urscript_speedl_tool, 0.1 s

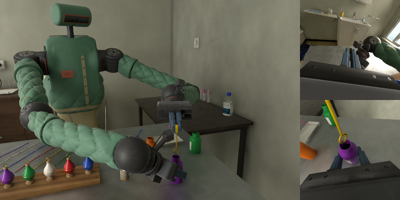R 72 378 584, 58 59 55, 69 0 -72, 42. L 72 231 588, -4 22 -98, -100 0 4, 6. Camera 1208, -1 25 97, 100 2 0

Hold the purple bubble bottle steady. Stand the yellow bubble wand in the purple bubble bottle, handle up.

speedl(in_tool([0.000, 0.000, 0.000, 0.00, 0.00, 0.00]), a=5) # right
rq_move(170) # right
speedl(in_tool([-0.031, 0.006, 0.005, 0.00, 0.00, 0.00]), a=5) # left
rq_move(255) # left
